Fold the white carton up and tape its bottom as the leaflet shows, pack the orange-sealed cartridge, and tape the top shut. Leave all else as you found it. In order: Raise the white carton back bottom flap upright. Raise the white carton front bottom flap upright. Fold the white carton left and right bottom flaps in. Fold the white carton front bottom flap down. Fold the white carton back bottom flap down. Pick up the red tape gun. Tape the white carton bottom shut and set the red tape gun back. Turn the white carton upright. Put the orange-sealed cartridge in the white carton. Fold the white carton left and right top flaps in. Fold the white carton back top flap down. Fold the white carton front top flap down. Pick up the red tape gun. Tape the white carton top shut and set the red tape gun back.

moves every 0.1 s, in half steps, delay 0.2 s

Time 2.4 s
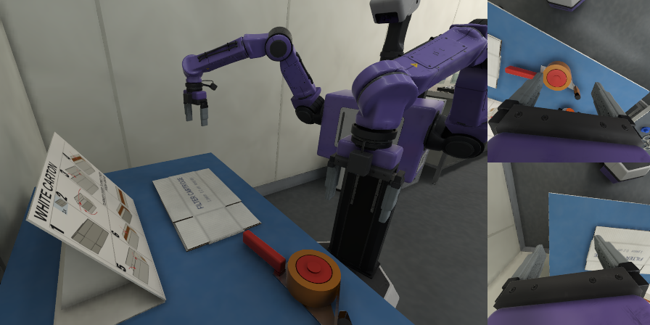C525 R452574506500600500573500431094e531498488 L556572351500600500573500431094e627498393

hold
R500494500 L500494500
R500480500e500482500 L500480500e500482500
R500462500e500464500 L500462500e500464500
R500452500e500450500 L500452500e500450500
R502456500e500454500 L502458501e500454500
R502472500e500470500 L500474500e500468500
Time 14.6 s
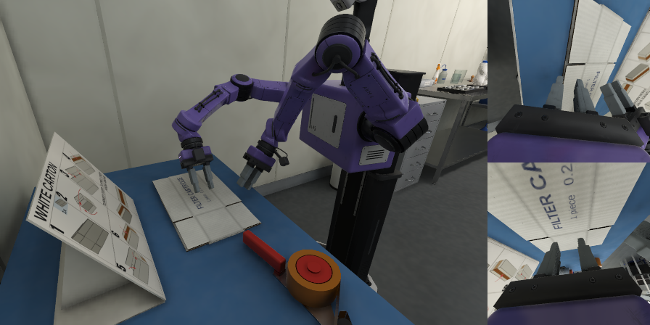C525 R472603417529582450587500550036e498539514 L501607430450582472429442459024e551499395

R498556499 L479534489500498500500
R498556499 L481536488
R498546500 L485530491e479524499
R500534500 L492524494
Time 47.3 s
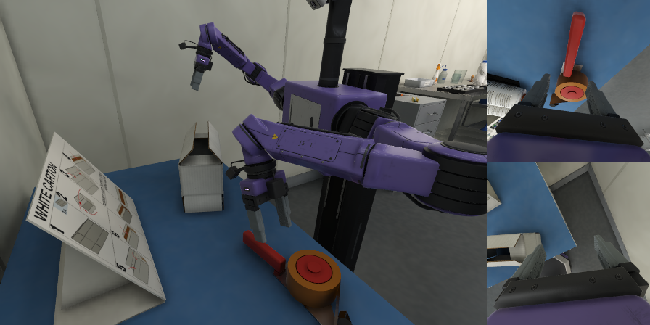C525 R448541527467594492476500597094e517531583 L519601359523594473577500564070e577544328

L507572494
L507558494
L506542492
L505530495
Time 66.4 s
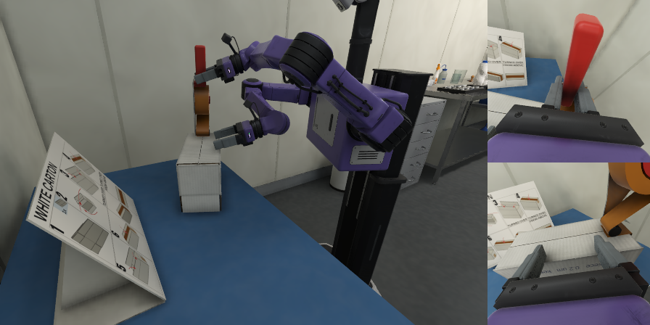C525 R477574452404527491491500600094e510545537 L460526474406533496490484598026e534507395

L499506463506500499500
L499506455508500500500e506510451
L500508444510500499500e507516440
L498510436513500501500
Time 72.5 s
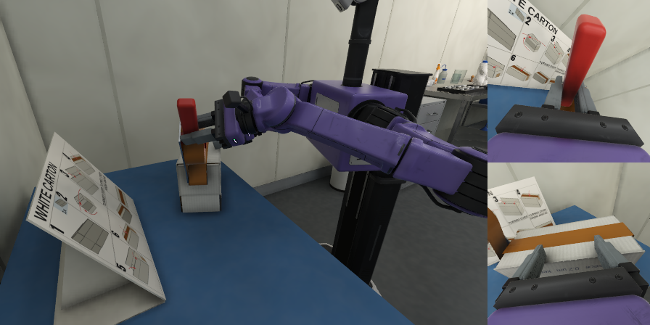C525 R475572451407533486485500599094e511541541 L467544380405528513492437578026e592547333

R460442498510438475500e536470602 L501400504492500500500
R460440504510434475500e541476595 L495396520487502497500
R470444526508446475500e543480586 L484410541481506490500
R484450551506464476500e542484576 L473432563475512484500
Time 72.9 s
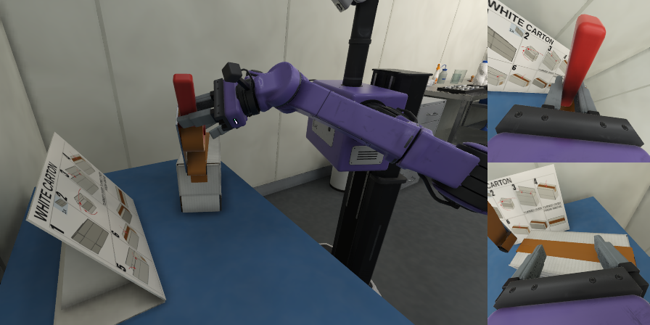C525 R469562451422548460454498589094e516536556 L468529379405529512492441581026e588543334

R503460586506488476500 L465458587467518475500e397430533
R517472613506506476500 L458476604462522471500
R525480630508518475500 L454488613458524465500
R529482637508524475500 L453490613458524465500
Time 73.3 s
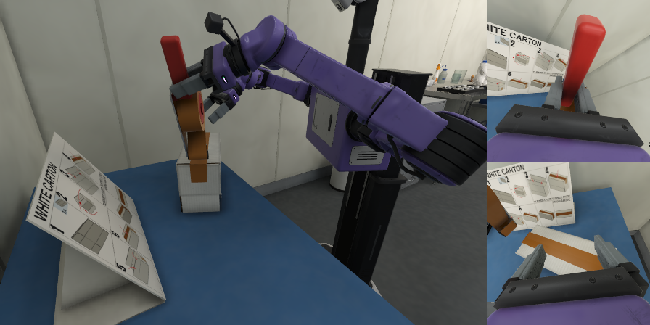C525 R468555463435560453443502582094e524533570 L462521392412545514494460591026e571531339

R531482637510526475500e567492568 L452490611456526466500
R533482638510526475500e567500561 L454492611456526466500e395430614
R533482636510526475500e566506555 L453490609456526466500
R533482636510526475500 L453490609459524467500
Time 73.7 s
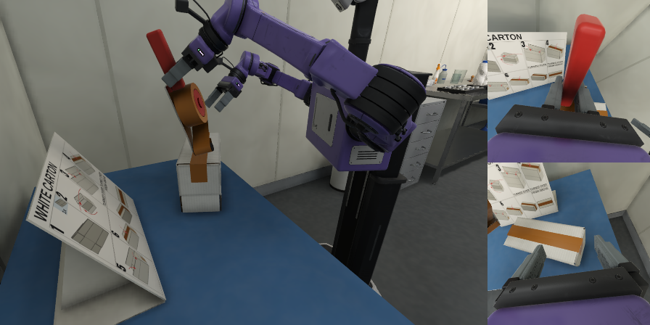C525 R473551487439571465456506589094e536531583 L453519411427567511503487599026e552516355

R533482638510526475500 L456490604461524469500
R533482638510526475500 L461488597463522470500
R533480638510526475500 L470488576469518477500
R535480636510526475500 L480492552480512485500
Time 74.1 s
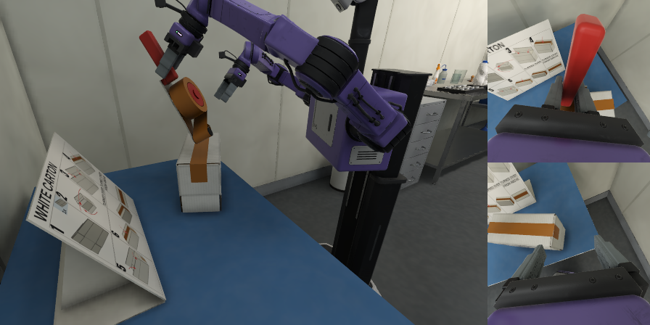C525 R478548511445581478471507595094e548532591 L445518430444583502518510598026e537508383

R535480636512528474500 L490496525
R534480634512526474500 L498498507495502497500
R533480630512526476500
R531480622511524477500 L501498498
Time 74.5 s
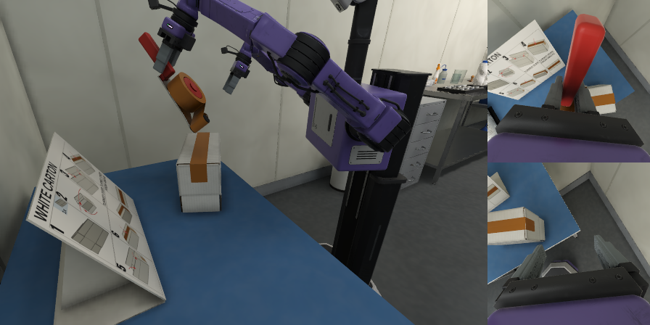C525 R484545535455589490486505599094e558535596 L442518437449586497524518595026e534507398

R525486599508520482500
R518490572507514486500
R510494539
L503498497500500498500
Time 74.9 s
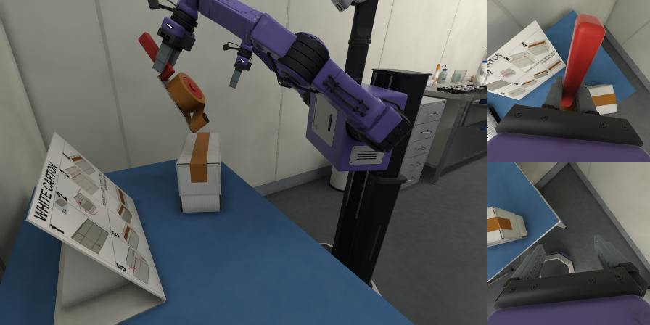C525 R489542553465594498498502600094e562537598 L442518437449586496525519595026e533507398

hold
hold
R500500502500502500500
hold
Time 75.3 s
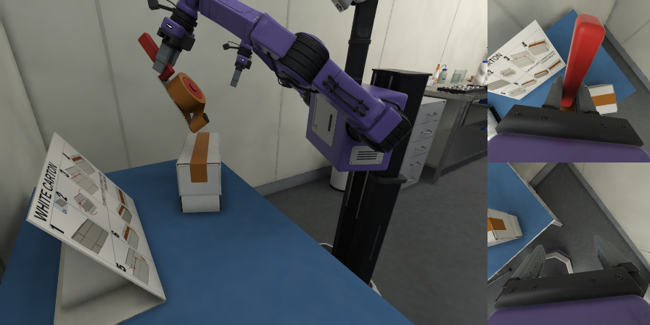C525 R489541555466594500500500600094e562536598 L442518437450586496525519595026e533507398

L502496500
R502500500
hold
B501500501
B510500510
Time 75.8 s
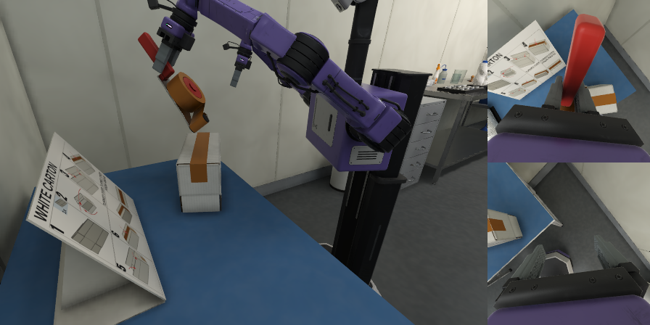C525 R489541555466594500500500600094e562536598 L442517437450586496525519595026e533507399

B525501526
R493502498 L495502495 B539502543
R485504491 B546502551
L491508488 B543502547
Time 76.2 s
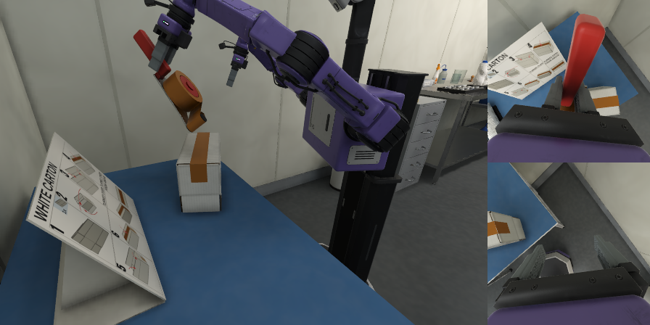C525 R477541548466594498494501600094e546537594 L437516427449586493519519596026e529507393

B532501535
L516488506 B515501518
R517494510 L520486513
hold
